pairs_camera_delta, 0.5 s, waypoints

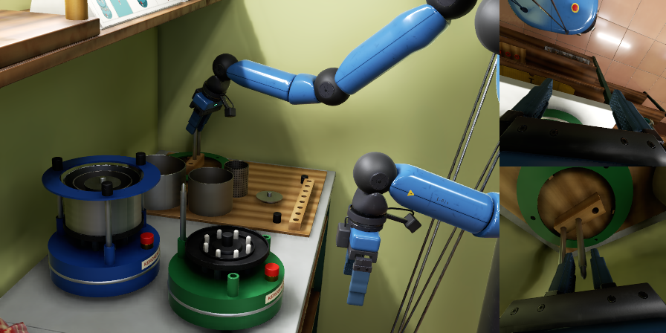R -163 -117 1875, -43 71 55, -55 27 -79, 28. L 195 219 1180, -11 93 36, -8 35 -93, 94. Base. Camera 719, 5 -93 -36

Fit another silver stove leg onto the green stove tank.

R: position x=+0 y=+3 z=+0 rotation rx=+0.4 ry=-0.7 rz=-0.1 grip=-28 | L: position x=+1 y=+0 z=+0 | base forward=+0 left=+0 turn_left=+0.0
